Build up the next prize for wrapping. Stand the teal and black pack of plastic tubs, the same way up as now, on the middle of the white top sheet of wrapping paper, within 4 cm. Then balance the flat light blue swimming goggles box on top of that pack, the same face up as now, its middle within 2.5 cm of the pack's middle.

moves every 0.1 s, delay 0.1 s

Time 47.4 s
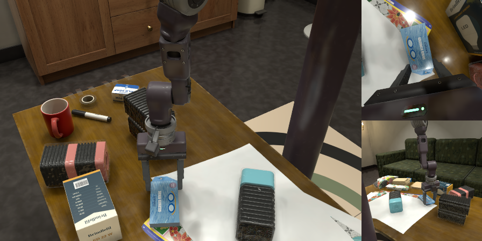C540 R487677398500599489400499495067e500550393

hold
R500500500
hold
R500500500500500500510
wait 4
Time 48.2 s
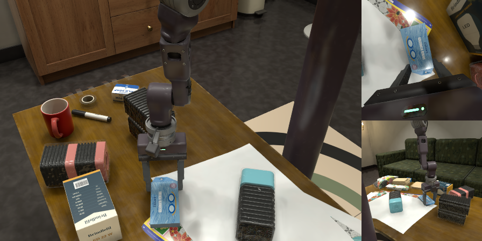C540 R487678398500599489400499495076e500551394

hold
hold
R500501497
R500501493
R501501487499500500500
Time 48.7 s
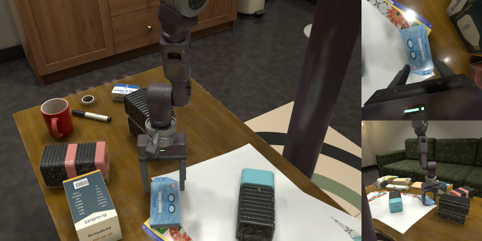C540 R487678397500599489400499495077e500551394

R501501483498500500500
R501501480
R501500480498499499500
R501500485
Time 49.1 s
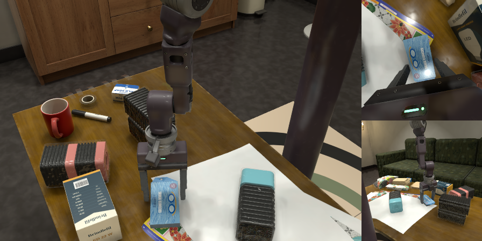C540 R487679389500599487400500495077e501551392

R501500491499500500500
R500500496
hold
hold
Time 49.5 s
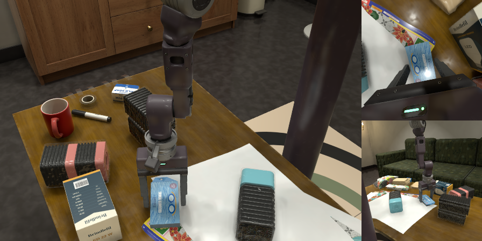C540 R487678386500599486400500495077e502551392

R500500500500500500497
hold
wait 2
R500500500500500500497
hold
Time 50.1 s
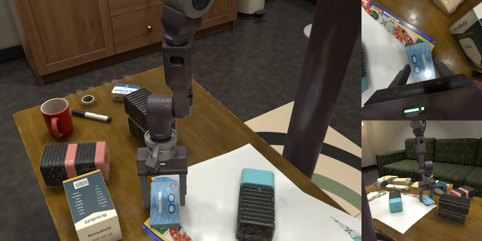C540 R487678386500599486400500495074e502551392

R500500500500500500497
hold
R500500500500500500497
hold
hold
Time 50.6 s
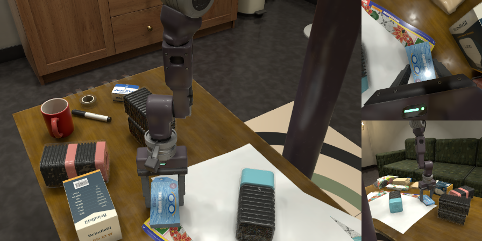C540 R487678386500599486400500495068e502551392

hold
R500495500
R501488500
R502475500
R506464499500501500500
R517458496500503500500
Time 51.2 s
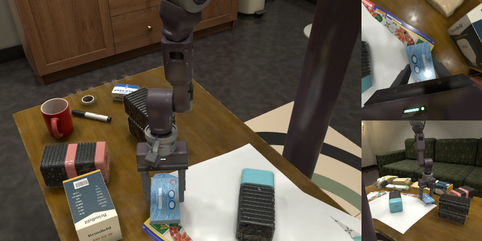C540 R488673386500599486400500495068e501546388

R529459494500505499500
R541467492500506499500
R549476491500506499500
R553483491500506499500e533488475
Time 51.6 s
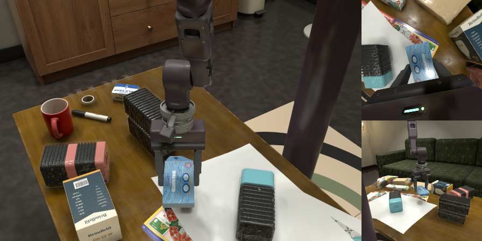C540 R499656384499599486400499501068e508531374

R554486490500507500500e527490481
R556489489500507500500e523491486
R555491489500506499500e520494489
R551496491500505498500e516500493
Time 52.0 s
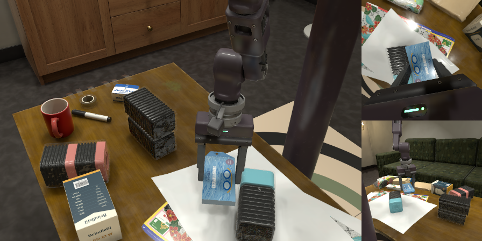C540 R521650380497599486401498511068e521526365

R544502492500504499500e511506497
R529508495e505510501
R514510497e499511504
R505508498e495507504
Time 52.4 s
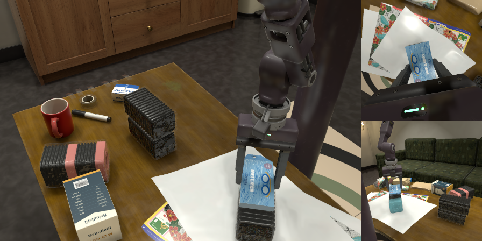C540 R539650377496599486401498517068e527528363

R501503500500500499500e493503504
R500501500
hold
hold
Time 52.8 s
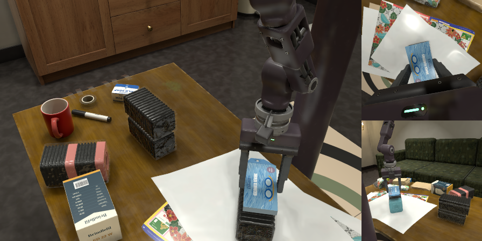C540 R540652376497599486401499517068e525531364

hold
R500504500
R500508500e495507504
R500511500500500499500e493510506
R500512501e494510506
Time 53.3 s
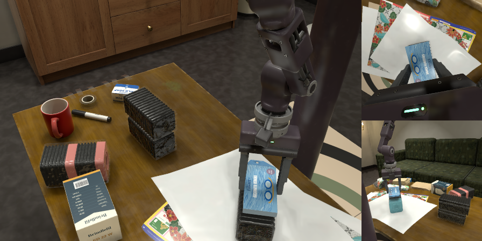C540 R540654376497599486401499517068e525532365

R499510500e496509506
R500507500e496507505
R500504500e497504503
Re499502502
